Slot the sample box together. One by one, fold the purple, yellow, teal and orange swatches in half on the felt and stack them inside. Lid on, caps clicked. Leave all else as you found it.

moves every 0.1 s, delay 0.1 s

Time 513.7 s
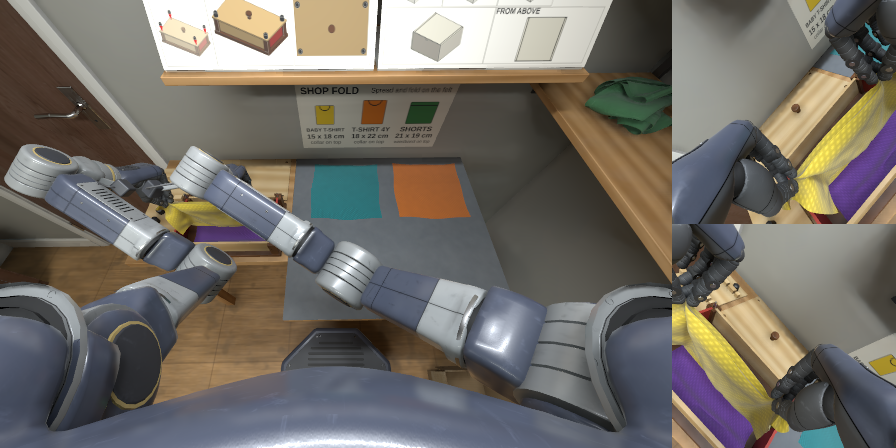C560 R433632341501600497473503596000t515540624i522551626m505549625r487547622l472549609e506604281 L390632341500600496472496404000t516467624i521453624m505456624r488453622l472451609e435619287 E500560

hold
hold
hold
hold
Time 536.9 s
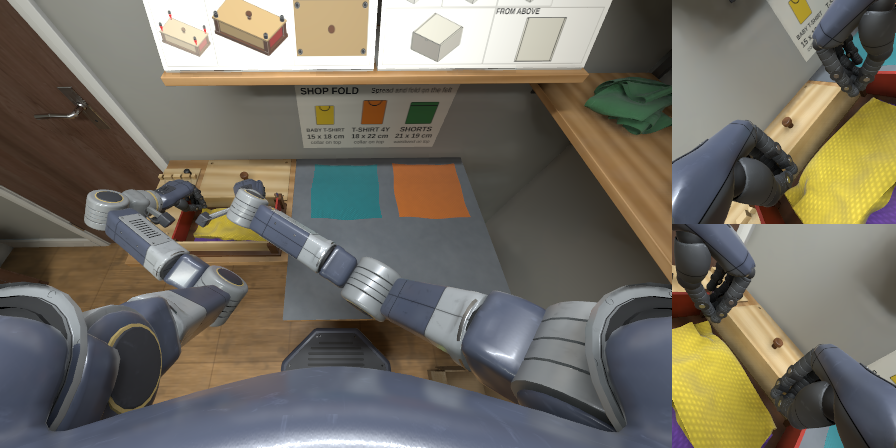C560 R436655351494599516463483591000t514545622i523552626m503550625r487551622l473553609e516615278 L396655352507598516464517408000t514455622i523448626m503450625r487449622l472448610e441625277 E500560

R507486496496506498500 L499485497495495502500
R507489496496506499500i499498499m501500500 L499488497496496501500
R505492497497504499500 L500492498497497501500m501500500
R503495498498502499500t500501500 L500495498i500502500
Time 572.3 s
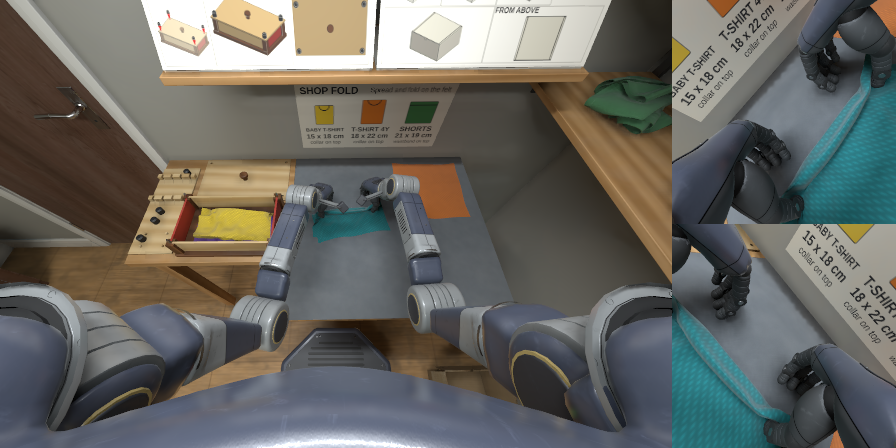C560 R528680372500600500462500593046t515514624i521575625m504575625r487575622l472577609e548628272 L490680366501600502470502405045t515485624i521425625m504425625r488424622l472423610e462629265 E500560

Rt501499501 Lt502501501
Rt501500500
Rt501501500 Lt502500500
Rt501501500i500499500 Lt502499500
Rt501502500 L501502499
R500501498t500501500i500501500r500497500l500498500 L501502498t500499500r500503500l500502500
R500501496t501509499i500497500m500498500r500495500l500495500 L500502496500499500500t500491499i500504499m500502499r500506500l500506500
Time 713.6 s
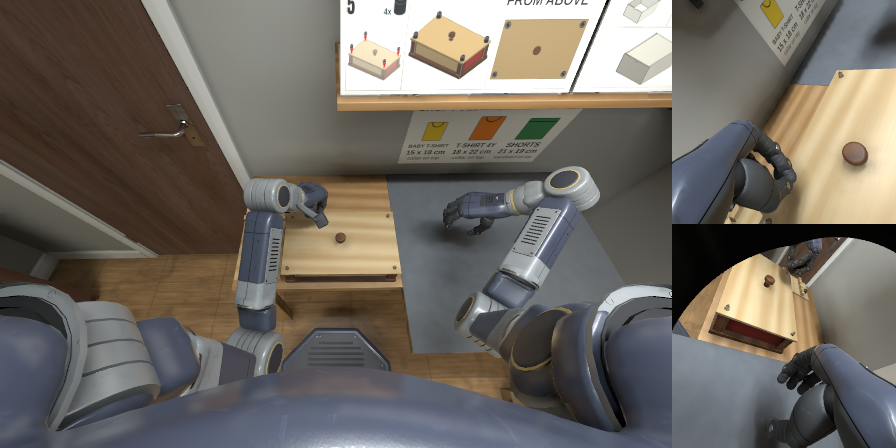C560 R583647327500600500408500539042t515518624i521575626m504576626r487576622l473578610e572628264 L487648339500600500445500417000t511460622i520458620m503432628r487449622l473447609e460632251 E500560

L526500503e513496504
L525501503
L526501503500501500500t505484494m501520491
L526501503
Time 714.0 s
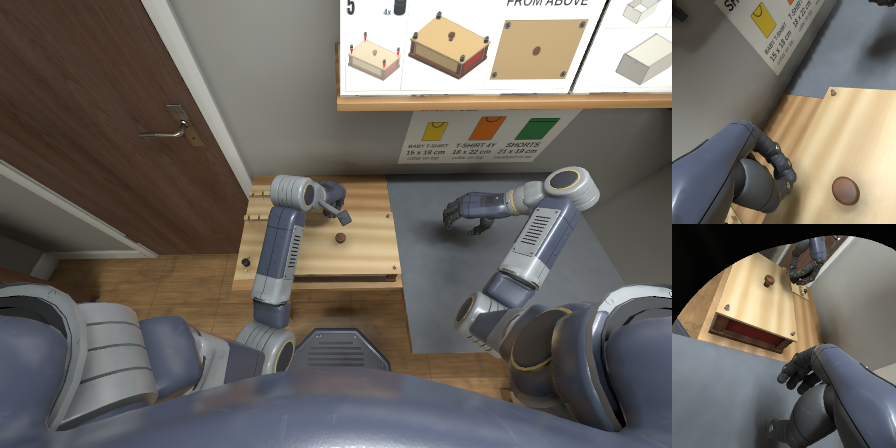C560 R583647327500600500408500539042t515518624i521575626m504576626r487576622l473578610e571628264 L499648341500600500444500417000t511460622i520458620m503432628r487449622l473447609e465631253 E500560

L526501502
L526501502501501499500
L525501503
L525501503
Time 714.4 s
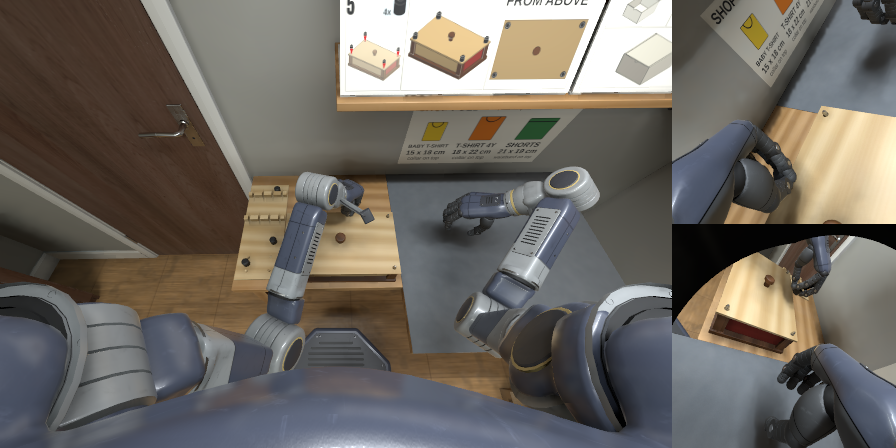C560 R583647327500600500408500539042t515518624i521575626m504576626r487576622l473578610e571628264 L511649342500600500443500418000t511460622i520458620m502433628r487449622l473447609e470629255 E500560

L526501503500501500500
L526501503t504484494m503520491
L526501503
L525501502e516492504
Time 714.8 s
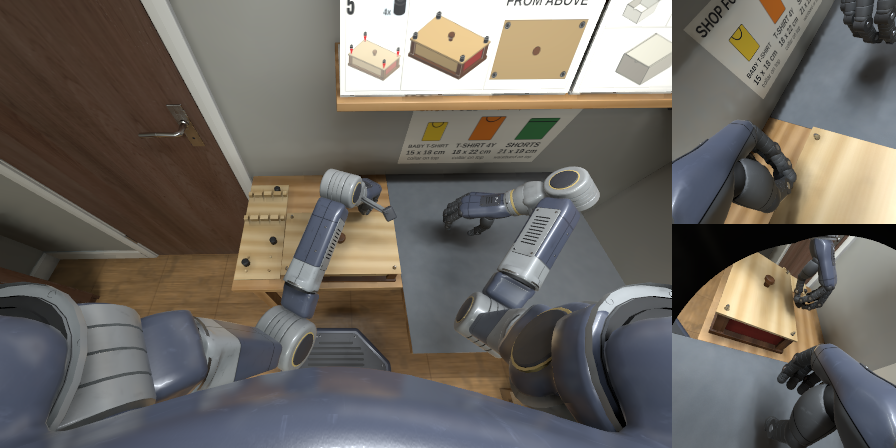C560 R583647327500600500408500539042t515518624i521575626m504576626r487576622l473578610e571628264 L523650344500600500442500418000t511460622i520458620m502433628r487449622l473447609e475627258 E500560

L525501502
L526501502500501499500
L525501503
L520500502501501500500
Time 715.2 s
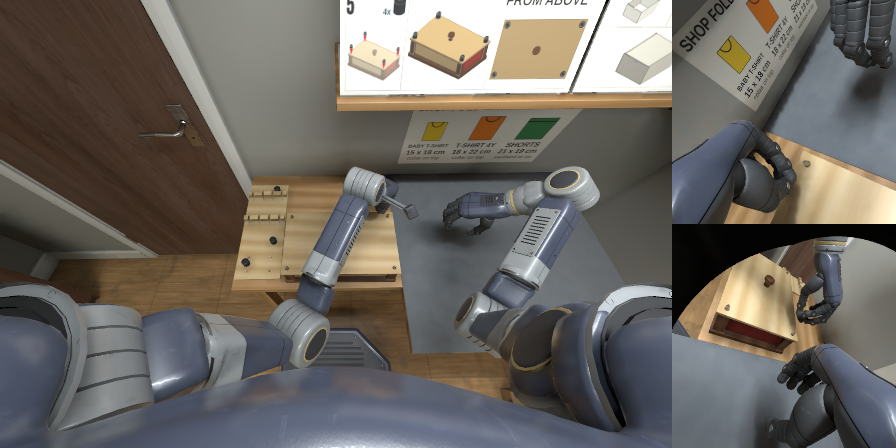C560 R583647327500600500408500539042t515518624i521575626m504576626r487576622l473578610e571628264 L534651345500600499442500419000t511460622i520458620m502432628r487449622l473447609e481623260 E500560

L514500501m502521490
L507500500
hold
hold
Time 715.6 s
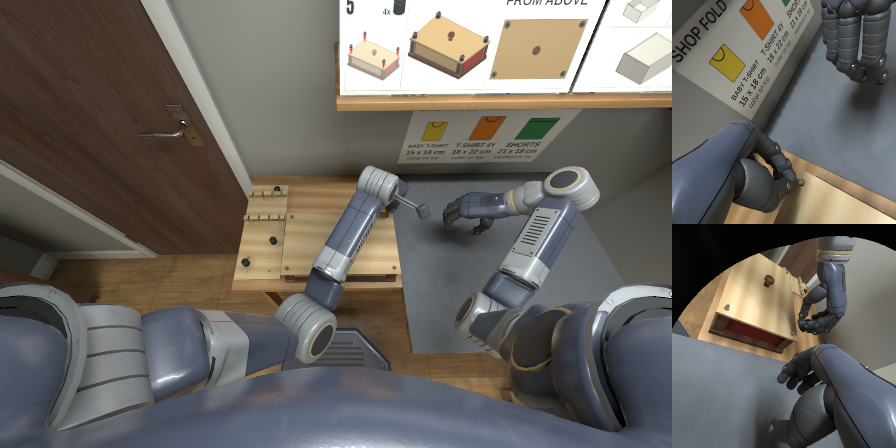C560 R583647327500600500408500539042t515518624i521575626m504576626r487576622l473578610e571628264 L540651346500600500441500419000t511461622i520458620m501433628r487449622l473447609e484621262 E500560

L498499499
hold
Lt503485494
hold
L498499499
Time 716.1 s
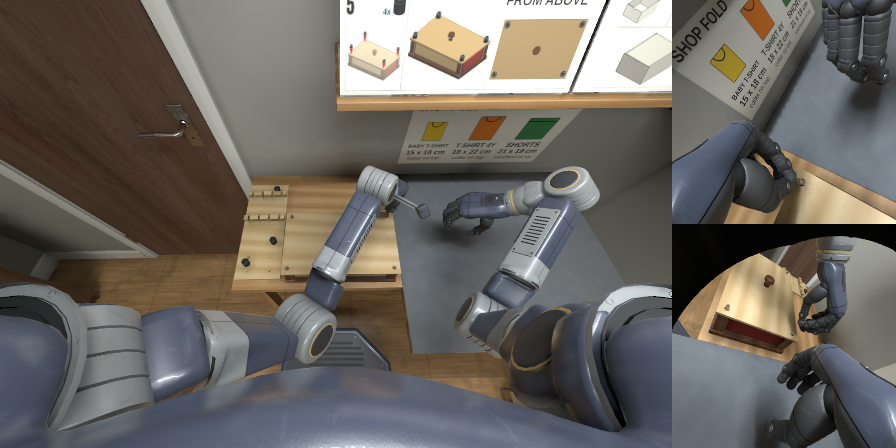C560 R583647327500600500408500539042t515518624i521575626m504576626r487576622l473578610e571628264 L540651346500600500441500419000t511461622i520458620m501433628r487449622l473447609e484621262 E500560

hold
L498500499
hold
L499499499
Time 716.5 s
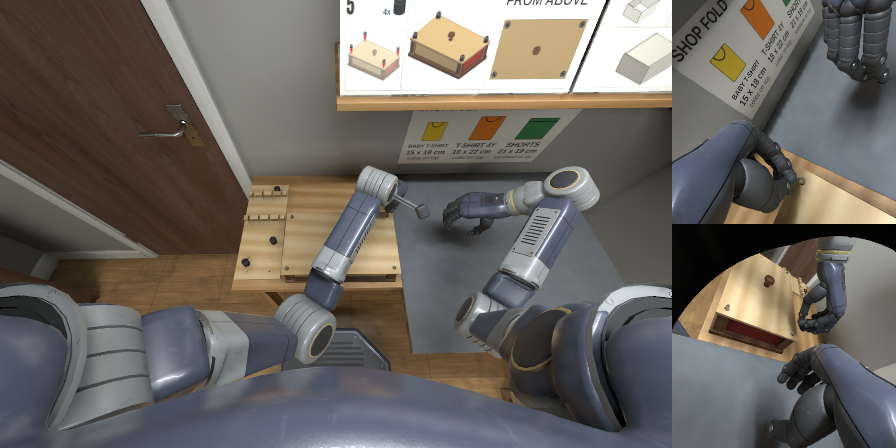C560 R583647327500600500408500539042t515518624i521575626m504576626r487576622l473578610e571628264 L539651346500600500441500419000t511461622i520458620m501433628r487449622l473447609e484621262 E500560

hold
L499500498501500500500
L499502497503500499500t502485494
L499503496504500499500
L500503496505500499500
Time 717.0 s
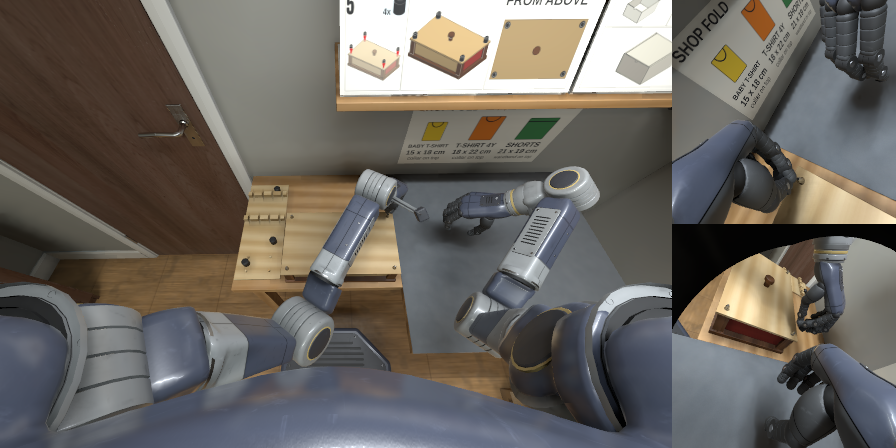C560 R583647327500600500408500539042t515518624i521575626m504576626r487576622l473578610e571628264 L539652346501600503441503419000t511461622i520458620m501433627r487449622l473447609e483622261 E500560

L500503496505500499500
L499503496505500499500
L499503496505500499500
L500504496506500499500
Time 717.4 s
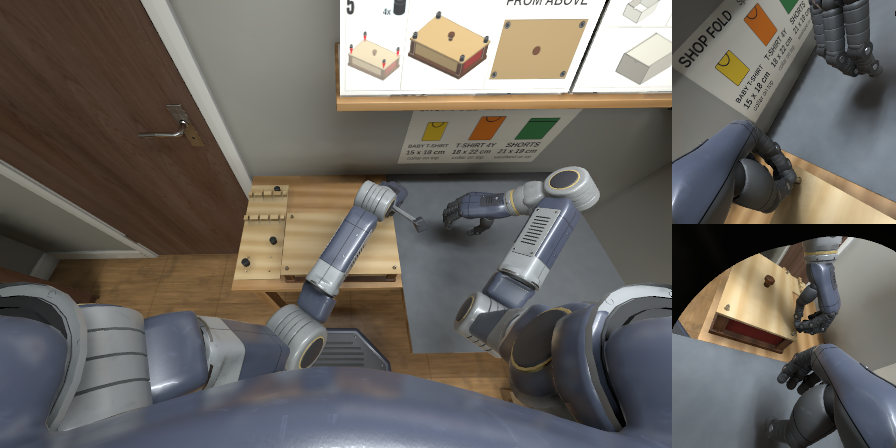C560 R583647327500600500408500539042t515518624i521575626m504576626r487576622l473578610e571628264 L539653345502599510441509420000t511461622i520458620m501433627r487449622l473447609e480624258 E500560

L500504497506500499500
L499503497504500499500t501486494
L499502497503500499500
hold
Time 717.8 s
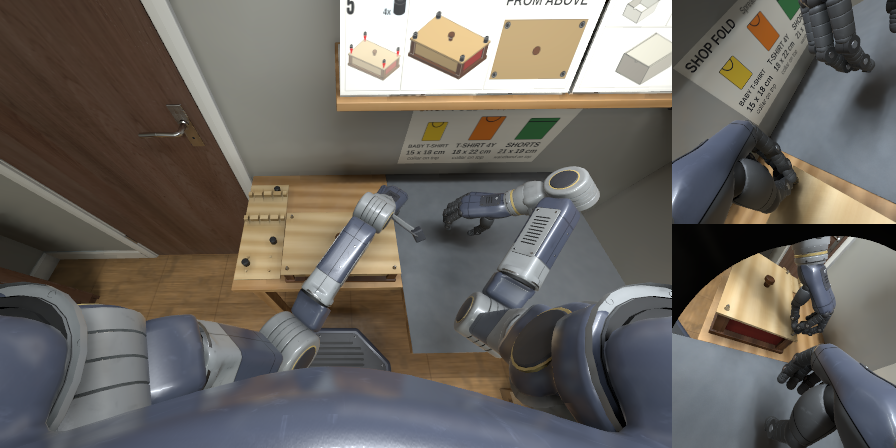C560 R583647327500600500408500539042t515518624i521575626m504576626r487576622l473578610e571628264 L540655344503598517441516421000t510461622i520459620m501433627r487449622l473447609e477627255 E500560

L499500499501500500500
hold
hold
L499500499
L499501499
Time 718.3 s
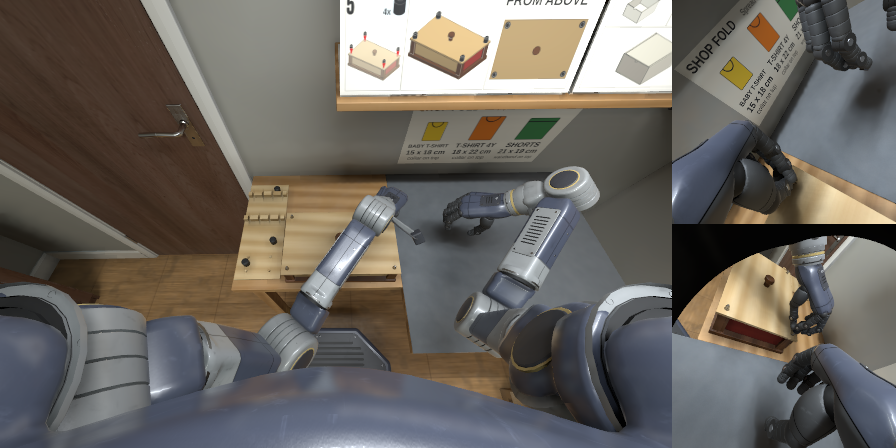C560 R583647327500600500408500539042t515518624i521575626m504576626r487576622l473578610e571628264 L540655344503598518441517421000t510462622i520459620m501434627r487449622l473447609e476627254 E500560

L499501499
L499502499
L499502499
L499502499
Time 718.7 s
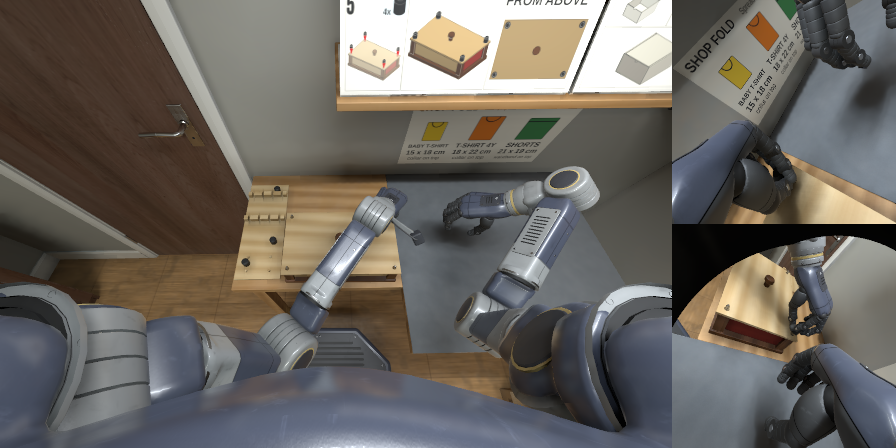C560 R583647327500600500408500539042t515518624i521575626m504576626r487576622l473578610e571628264 L540656344503598518441517421000t510462622i520459620m501434627r487449622l473447609e475627254 E500560

L499502499
L499502499
L499502499
L499502499
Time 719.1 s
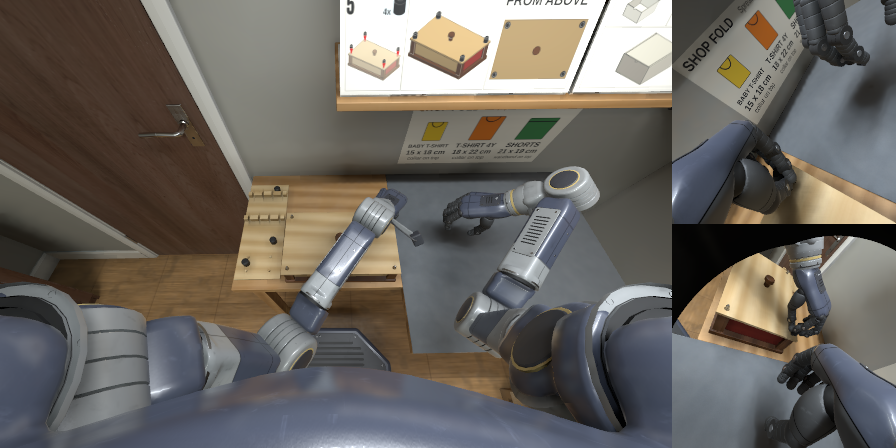C560 R583647327500600500408500539042t515518624i521575626m504576626r487576622l473578610e571628264 L540657344503598518441517421000t510462622i520459620m501434627r487449622l473447609e475627254 E500560

L499502499
L498502499
L498502499
L499502499
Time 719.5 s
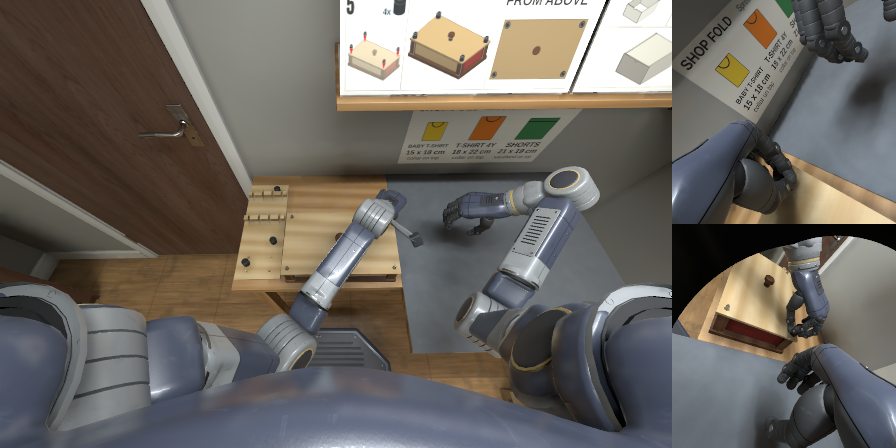C560 R583647327500600500408500539042t515518624i521575626m504576626r487576622l473578610e571628264 L540659344503598518441517421000t510462622i520459620m501433627r487449622l473447609e475627254 E500560

L499502499
hold
Lt503481493i500501499m503521490
Lt503478491i500503498m503522489
Lt504475489i499504497m503523488
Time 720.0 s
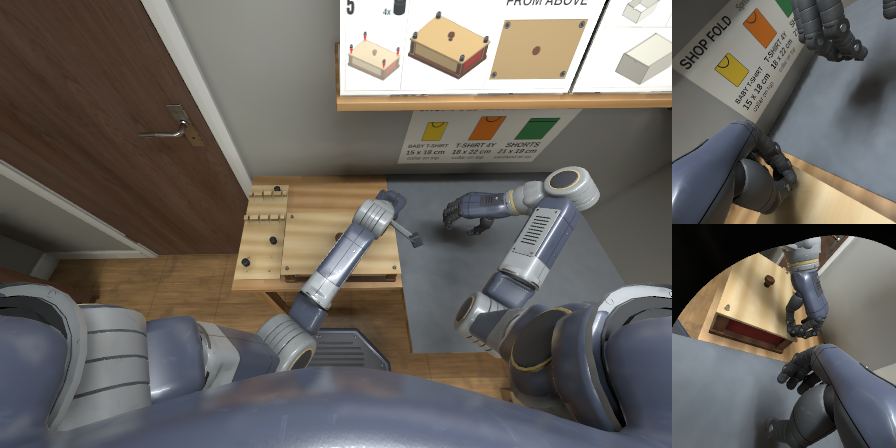C560 R583647327500600500408500539042t515518624i521575626m504576626r487576622l473578610e571628264 L540659344504598519441517421000t510461622i520459620m501434627r487449622l473447609e475627254 E500560

Li499504498
L499501499m505524488r500501500
Lt503476489i500505498m506524488
L498502499
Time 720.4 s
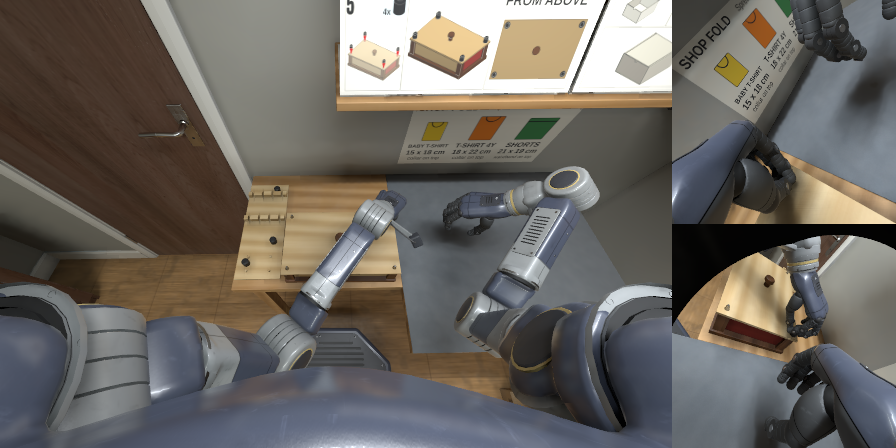C560 R583647327500600500408500539042t515518624i521575626m504576626r487576622l473578610e571628265 L540659344503598519441517421000t509461622i519459619m501433627r487449622l473447609e475627254 E500560

Lt508476490i500500501m496524489
L499503498
L499504499500500500500t509476490i500501499
L499505499t508476490i500503498m502526488l500501500
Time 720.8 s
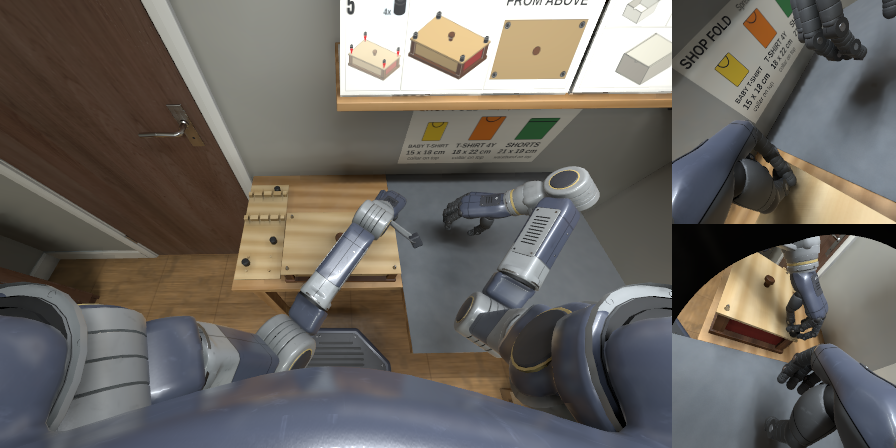C560 R583647327500600500408500539042t515518624i521575626m504576626r487576622l473578610e571628265 L540659344504598519441517421000t508460622i519462619m503432627r487450622l473447609e475628254 E500560

hold
L498506499
Lt509475489m495525489
hold
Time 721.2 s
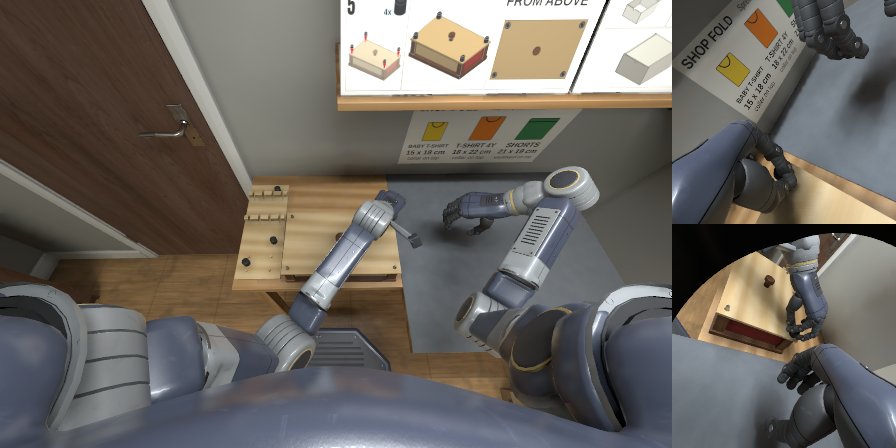C560 R583647328500600500408500539042t515518624i521575626m504576626r487576622l473578610e572628265 L540660345504598520442518421000t508461622i520463618m512433627r487450622l473448609e475628254 E500560

Lt511475489i500501499
hold
Lt514474489m502526488
L498504500
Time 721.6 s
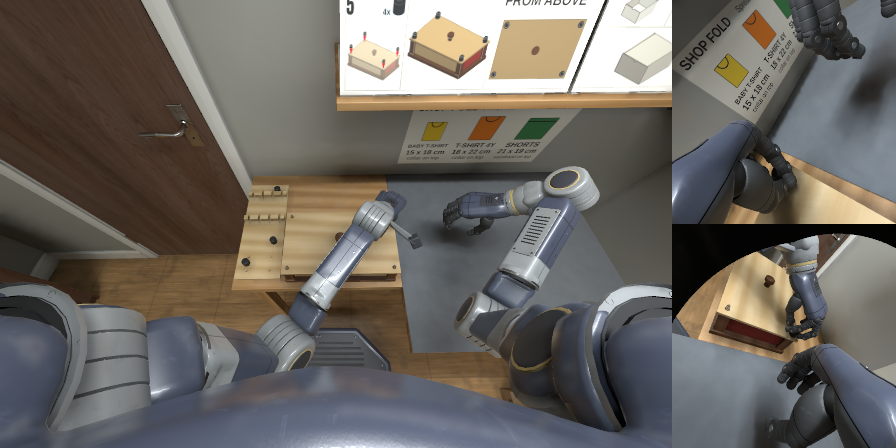C560 R583647328500600500408500539042t515518624i521575626m504576626r487576622l473578610e571628265 L540660344504598520441518421000t506461622i520464618m503432627r487450622l473448609e474628254 E500560

L499503499
L501503497
L501501497
L501500497t512474488m493526487
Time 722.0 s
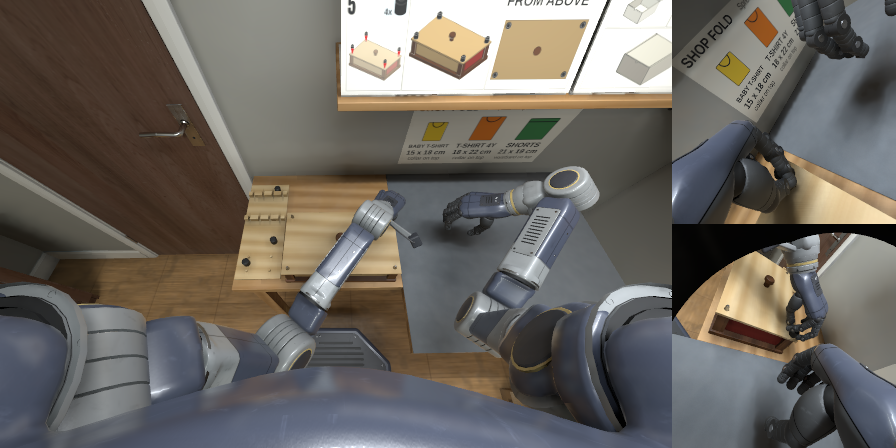C560 R583647327500600500408500539042t515518624i521575626m504576626r487576622l473578610e572628265 L540660345504598519442518421000t509461622i520464617m512433627r487450622l473448609e475628254 E500560

L501499497
L501498497t513474488
L501497497
Lt515474488i500501500m495527487
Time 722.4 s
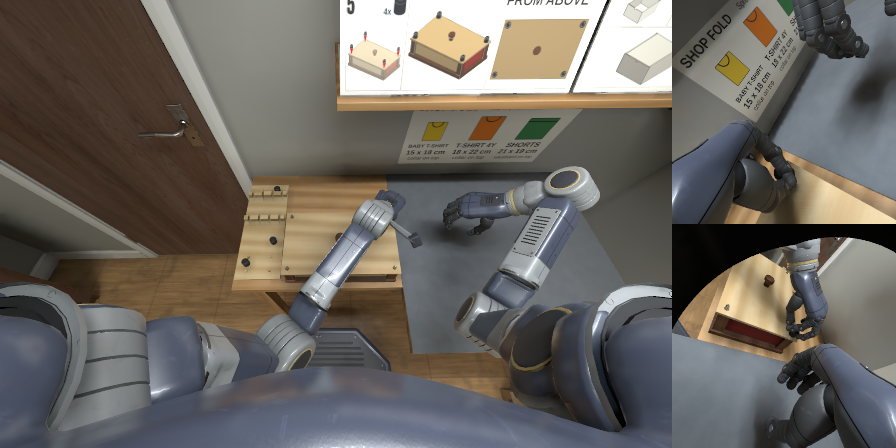C560 R583647327500600500408500539042t515518624i521575626m504576626r487576622l473578610e571628264 L539659344503598519442517421000t509461622i520464618m510432627r487450622l473448609e475628254 E500560

hold
hold
Lt508486496m497514495
Lt499500500i500500499m501500500
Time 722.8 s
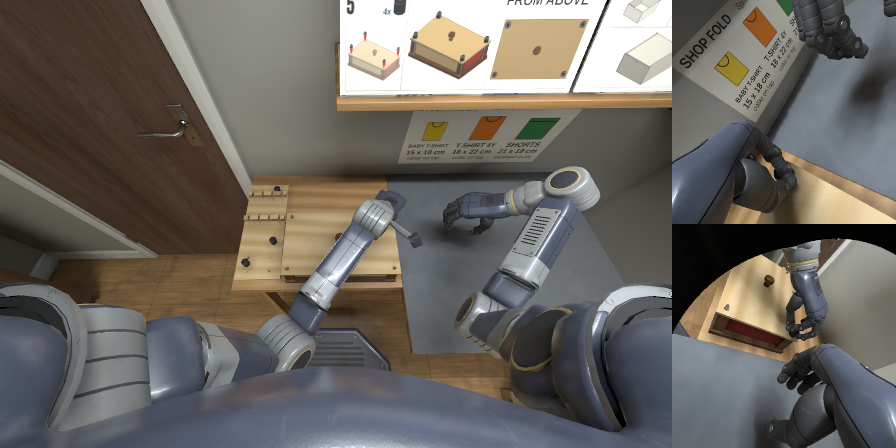C560 R583647327500600500408500539042t515518624i521575626m504576626r487576622l473578610e571628264 L539659344503598519442517421000t509461622i520464618m509432627r487450622l473448609e475628254 E500560

Lt500502500i500498500m501499500r500498500l500498500
Lt501503500i500496501m501498500r500497500l500497500
Lt502504500i500495501m501497499r500495500l500495500
Lt503509501i500488503m500495498r500492499l499490500
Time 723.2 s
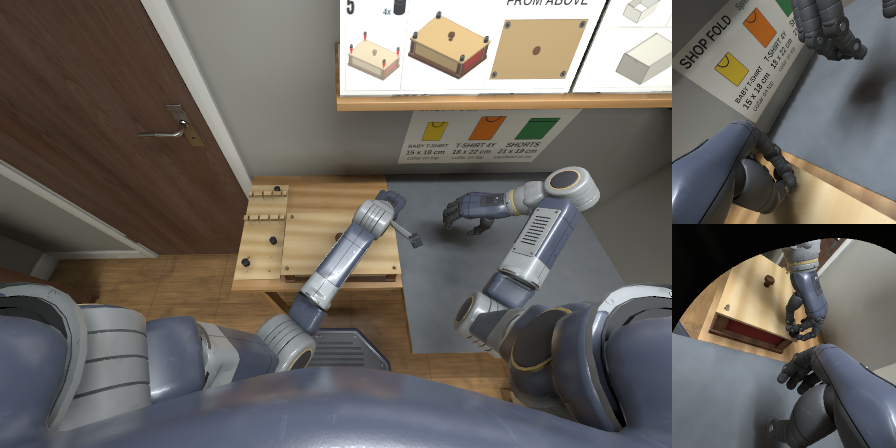C560 R583647327500600500408500539042t515518624i521575626m504576626r487576622l473578610e571628264 L540659344503598519441517421001t507463622i520463617m509429628r487448622l473447609e475628254 E500560

Lt505508501i500483505m498496498r500489500l500489500
Lt506507502i501479507m496500499
Li501478506m496505499r500492500l500493500
Li502476506m497507500r500495500
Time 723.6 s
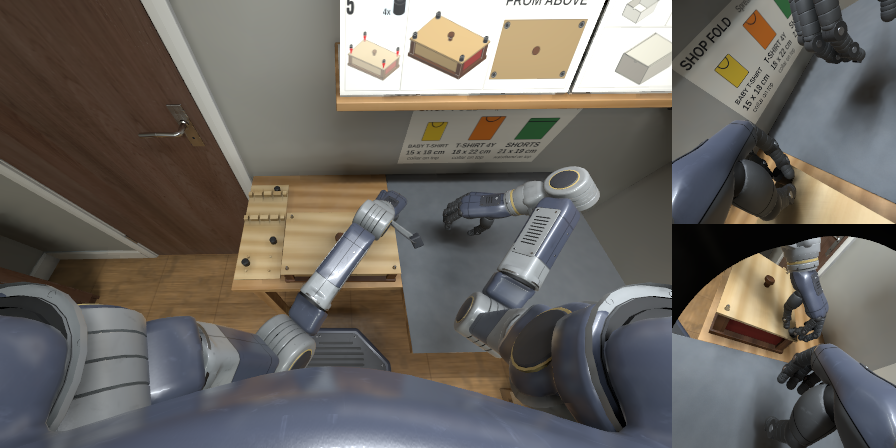C560 R583647327500600500408500539042t515518624i521575626m504576626r487576622l473578610e571628265 L540659344504598519441517421018t512471623i520451620m508425626r487438622l472436609e475628254 E500560

Lt502504500i502478502m498504499r500494500l500494500
L498500500i501490501m499503500
L498499499t502506500i500499500m499500499r500495500l500495500
Lt501506500i499504499r500497500l500497500
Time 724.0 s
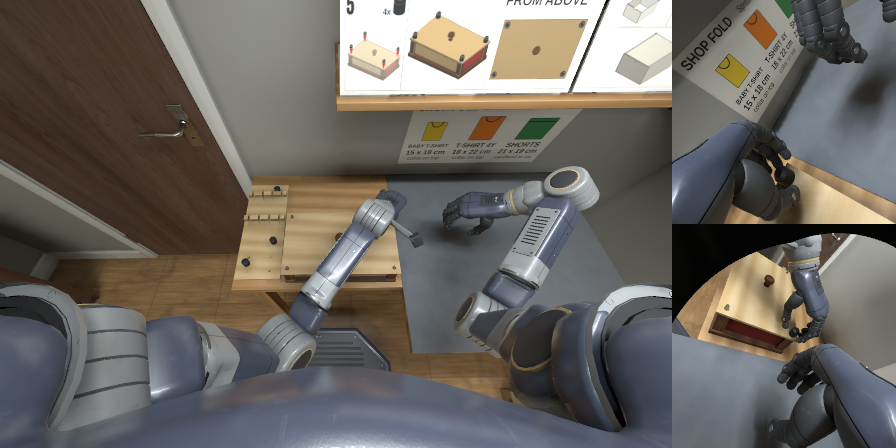C560 R583647327500600500408500539042t515518624i521575626m504576626r487576622l473578610e571628264 L540659344504598519441517421032t515474624i522424626m504430626r487431622l472429609e475627254 E500560

L499498498t501508500i499501499m499497499r500496500l500495500
L499497499m500496499r500497500
L499497499t500505500i500496500m500494499r500495500l500495500
L499497499t499502500m500496500
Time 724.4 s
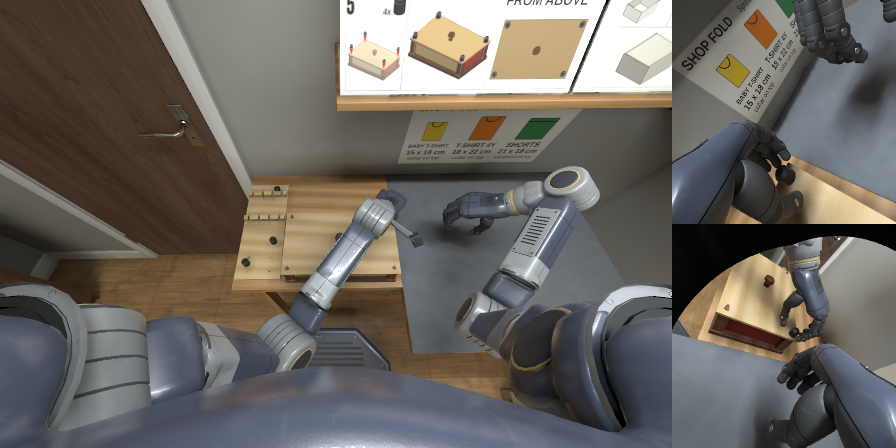C560 R583647327500600500408500539042t515518624i521575626m504576626r487576622l473578610e571628264 L540658344503598519441517421040t516482624i521426625m504427625r487427622l472424609e475627254 E500560

L499496499m500498501
L499493499t499499501
L499488499t500499500
L499485499499500500500t500499500
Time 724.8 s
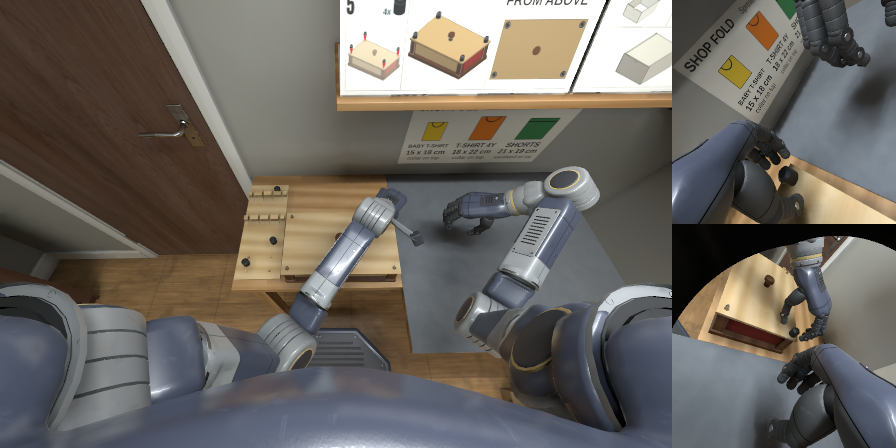C560 R583647327500600500408500539042t515518624i521575626m504576626r487576622l473578610e571628264 L540656344503598519442517421045t515484624i521424625m504423625r487423622l472421609e475627254 E500560

L498485500497499500500
L498489500495497500500
L497491500494497501500
L496492499493497501500
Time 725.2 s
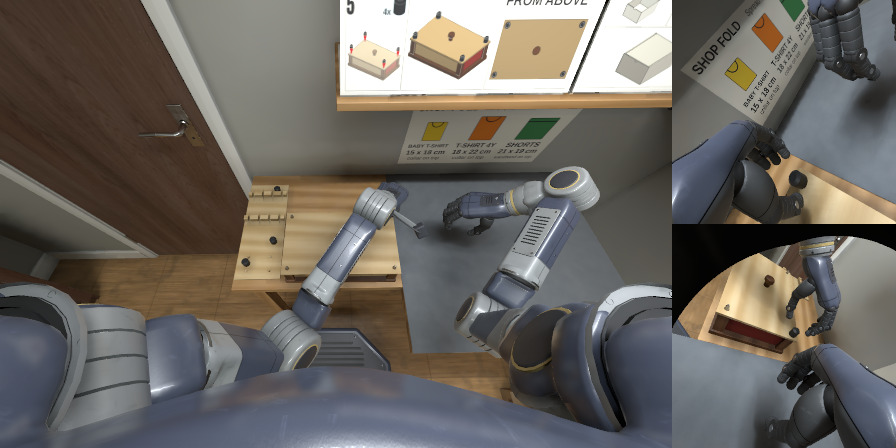C560 R583647327500600500408500539042t515518624i521575626m504576626r487576622l473578610e571628264 L539651344503599515443514419044t515482624i521424625m504423625r487423622l472421609e478626256 E500560

L496493499493497501500
L496493500493497501500e513491506
L496493500494497501500
L498494499496498501500
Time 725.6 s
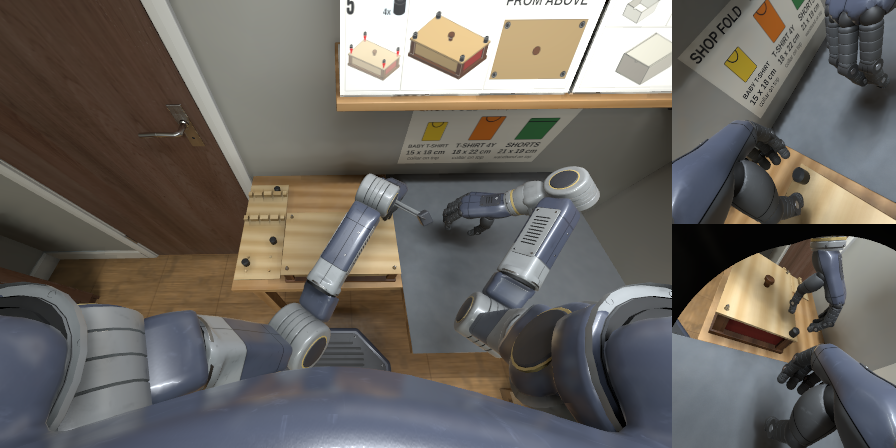C560 R583647327500600500408500539042t515518624i521575626m504576626r487576622l473578610e571628264 L538648344501600504447504415044t515483624i521424625m504423625r487423622l472421609e482623259 E500560

L498496499497499500500
hold
L498499499500500500500
hold
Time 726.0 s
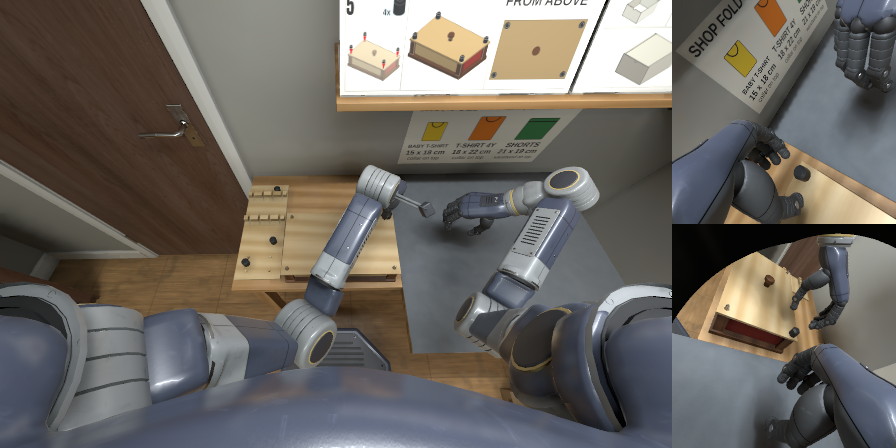C560 R583647327500600500408500539042t515518624i521575626m504576626r487576622l473578610e571628264 L537647344501600499448500414044t515483624i521424625m504423625r487423622l472421609e484621260 E500560

hold
Lt500501501i500499501
Lt500507501i501491502m501496500r500506498l500501500
Lt500517501i501485502m501486501r501522487l503516497
Lt500525499i502476499m502476501r502534467l506534483
Lt500523497i502479497m502475499r502529453l507538461
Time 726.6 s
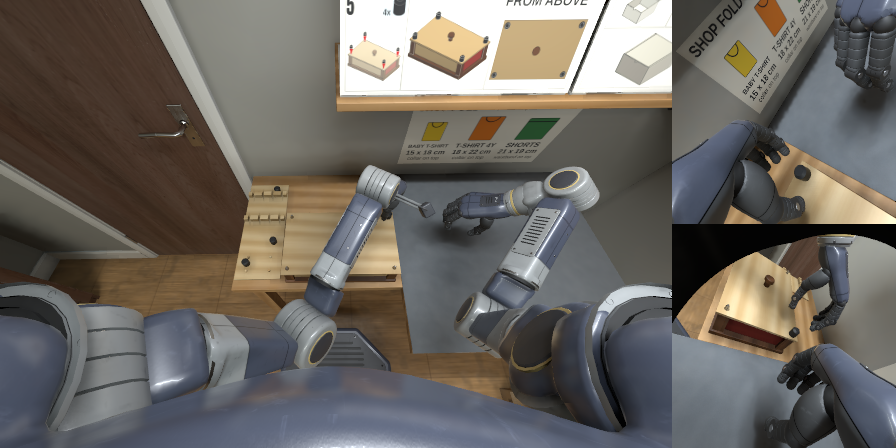C560 R583647327500600500408500539042t515518624i521575626m504576626r487576622l473578610e571628264 L537647344500600500448500414057t515489625i522415627m504419626r488431618l473425609e484621260 E500560

Lt500514497r502516462l504523456
Lr501504480l501506468
Lm500498500r500500495l500499487
Lt500501500r500500498l500500496
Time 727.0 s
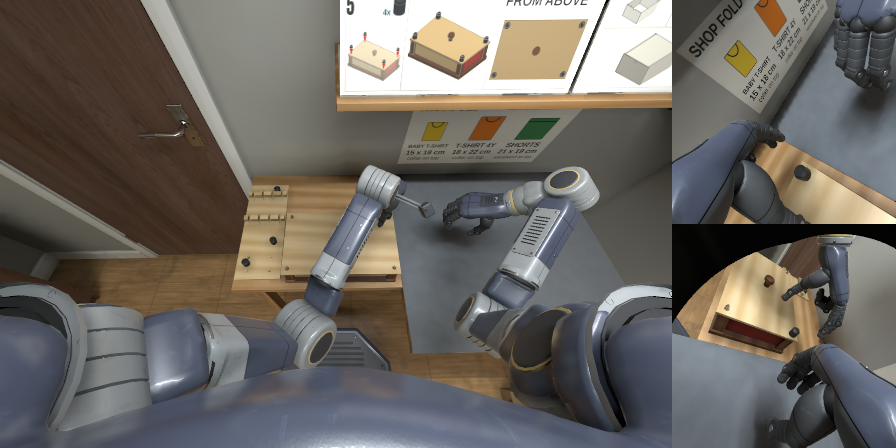C560 R583647327500600500408500539042t515518624i521575626m504576626r487576622l473578610e571628264 L537647344500600500448500414096t515511623i524395624m506394625r490461571l479462564e484621260 E500560

Lr500500498l500500498
Lr500500498
Lt500494502i500504501m500502500r500499497
L495499499500499500500t500483502i500515501m500511500
L489499498i500516501m500512500
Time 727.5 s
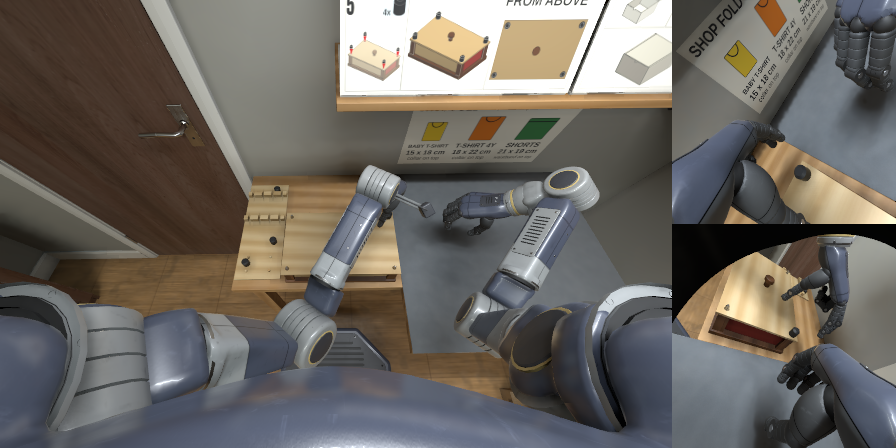C560 R583647327500600500408500539042t515518624i521575626m504576626r487576622l473578610e571628264 L537646344500600500448500414096t515510624i524397625m506395625r490460567l479461559e484621260 E500560

L482500497500499500500t500488500i500513500m500512500
L477500497500498500500t500492499i500512500m500512500
L474499497500498500500t500490500i500512500m500512500
L474499496500498500500t500487500i500512500m500512500
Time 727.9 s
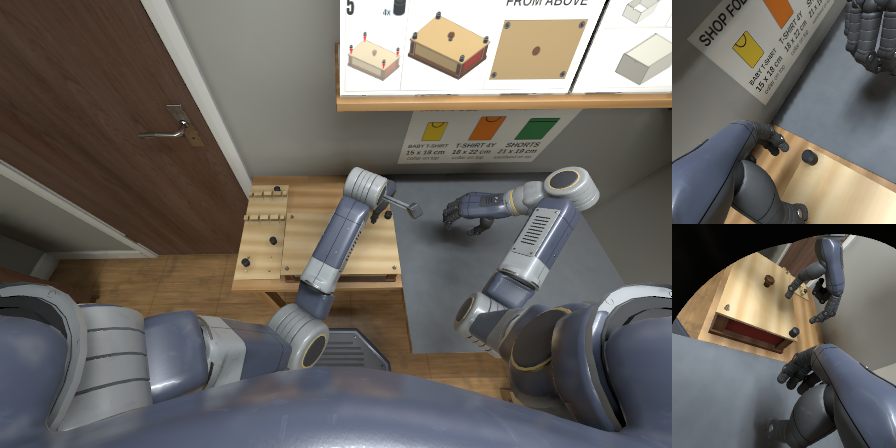C560 R583647327500600500408500539042t515518624i521575626m504576626r487576622l473578610e571628264 L529646343500600500451500413064t515493624i524416625m506411625r490460567l479461559e481624258 E500560

L474500496500498500500t500488500i500510500m500512500
L474500496500498500500t500491500i500505500m500511500
L474499497500498500500t500498500i500504500m500505500
L474499497500498500500t500498500m500504500
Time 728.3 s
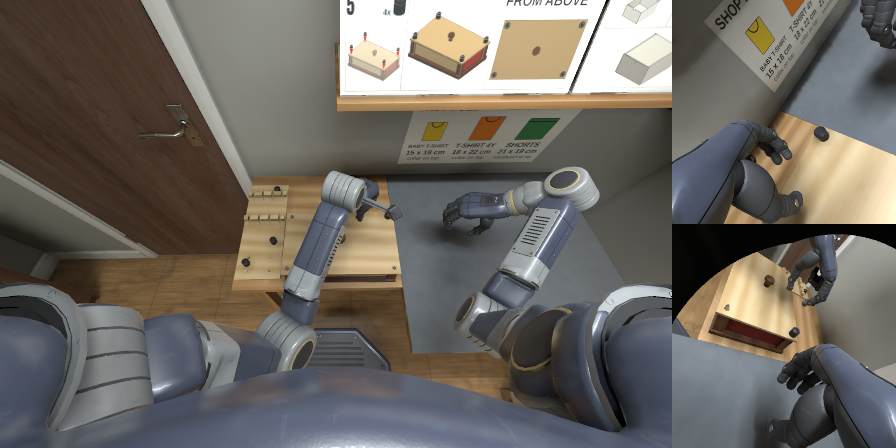C560 R583647327500600500408500539042t515518624i521575626m504576626r487576622l473578610e571628264 L518646342500600500453500412038t515480625i524427625m506426625r490460567l479461559e475627256 E500560

L473499497500498500500t500495499i500504499m500503499r500500499
L474499496500498500500t500499500i500501500m500502500
L474499496500498500500i500499500e493504494
L474500496500498500500t500501500
